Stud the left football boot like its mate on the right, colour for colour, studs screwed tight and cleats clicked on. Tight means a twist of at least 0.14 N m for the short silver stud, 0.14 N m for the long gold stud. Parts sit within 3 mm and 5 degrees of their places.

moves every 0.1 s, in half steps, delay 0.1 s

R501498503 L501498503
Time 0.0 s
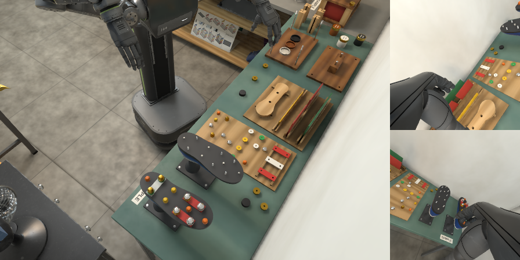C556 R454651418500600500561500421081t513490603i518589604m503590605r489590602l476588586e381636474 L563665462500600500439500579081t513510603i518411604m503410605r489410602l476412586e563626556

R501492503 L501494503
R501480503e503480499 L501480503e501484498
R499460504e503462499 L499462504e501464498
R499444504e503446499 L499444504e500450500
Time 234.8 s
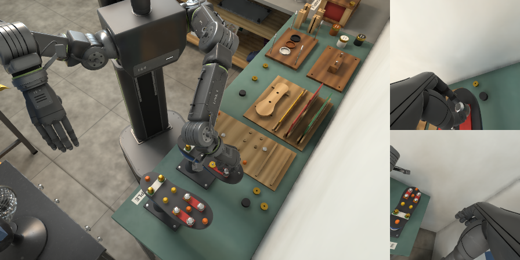C556 R429635339500600500553500415081t513490603i518589604m503590605r489590602l476588586e362620402 L529703346500600500401500511006t513475604i513449606m506463556r492466550l482466545e520639421

hold
hold
L503502503500546500500t502492498i501508497e554490519
L501502502498592501500t502488497i502512496r500499499e606488540
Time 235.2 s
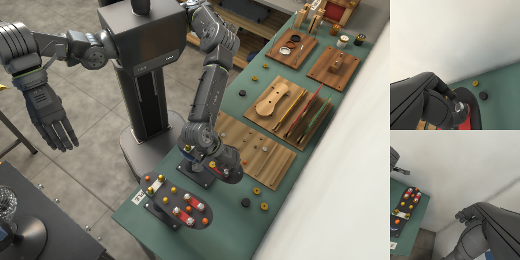C556 R429635339500600500553500415081t513490603i518589604m503590605r489590602l476588586e362620402 L529703346500600500401500512006t513475604i513449606m506463556r492466550l482466545e521640421

L501500502500628503500t501485496i502514495m500499498r500499498l500500499
L498498501498642504500l500499499e639510565
L498498501498646501500t500485495r500499498l500499499
L498498501498646501500m500500499
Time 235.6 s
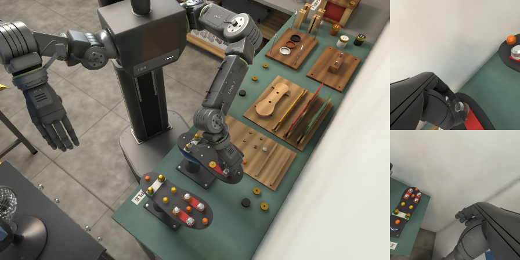C556 R429635339500600500553500415081t513490603i518589604m503590605r489590602l476588586e362620402 L529704346500600501431499572006t514475604i513450605m506462554r492465548l482465544e539638429

L497498503498646501500
L498498501497646503500
L498498501496646501500
L500498500495646504500
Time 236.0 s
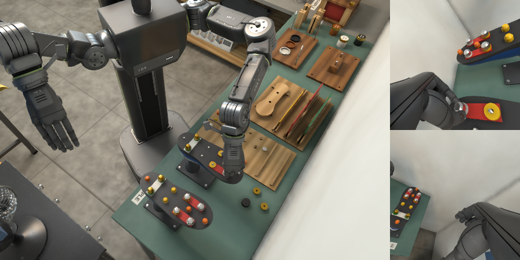C556 R429635339500600500553500415081t513490603i518589604m503590605r489590602l476588586e362620402 L528704346500600503507497600006t513474604i513449606m506462553r492464547l481465543e555646437

L501500502497646503500t501487496i503515494m500500499l500500499e469586458
L498500501497638505500
L497500503497602505500
L498500504497550505500t499489497i501511496
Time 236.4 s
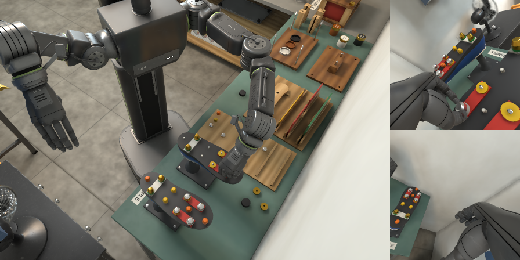C556 R429635339500600500553500415081t513490603i518589604m503590605r489590602l476588586e362620402 L528703345502600501576498565006t515475604i514450605m506462552r492464547l481465543e552660433

L500498506498476501500t500496499i500503499e522490516
L502498506499416498500t500499500i500499501
L501500507499380498500t500500499i500498500e561430558
L499500508498368501500t500501500i500498500
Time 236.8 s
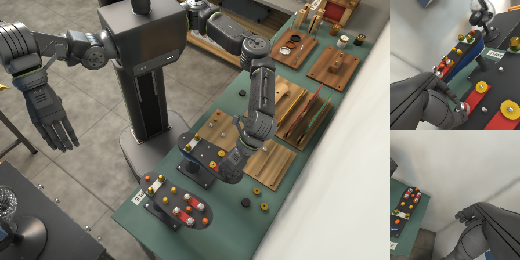C556 R429635339500600500553500415081t513490603i518589604m503590605r489590602l476588586e362620402 L529703345502600501566498575008t514476604i514448606m506462552r492464547l481465542e552660433

L498500507497364503500t501502500i500498500
L498500507497364503500t501504500i500497500
L498500504496360501500t501502500e445434476
L501498502494358500500t499501500i499497500m500501503r500500501l500501502e438474459
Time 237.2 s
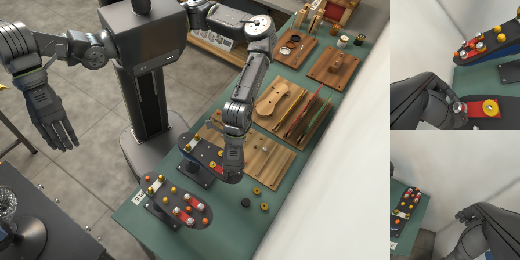C556 R429635339500600500553500415081t513490603i518589604m503590605r489590602l476588586e362620402 L528704346500600502495498600013t515479604i514445606m506462552r492464547l481465542e554645438

L503498500496354498500m500501505
L503496500497354497500t498498500i499502500m500501509r500502508l501502507e402504436
L501498502499352496500t498495500i500506500
L500500506502356496500t499495500i501507500e345506431
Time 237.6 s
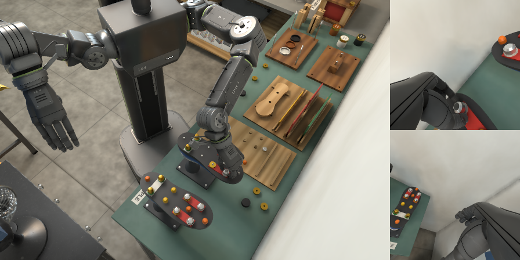C556 R429635339500600500553500415081t513490603i518589604m503590605r489590602l476588586e362620402 L529704346499600501424499564012t513478604i512444606m506464560r492466552l482467547e543641430

L495498507500390497500t500501500i501507500e359498450
L495490504497440497500t501496499i500505498
L497492503497510500500t502491498i501507497m500500498r500500498l500500498e498486504
L500498503500574500500t501491498i501508497m500500497e578488533
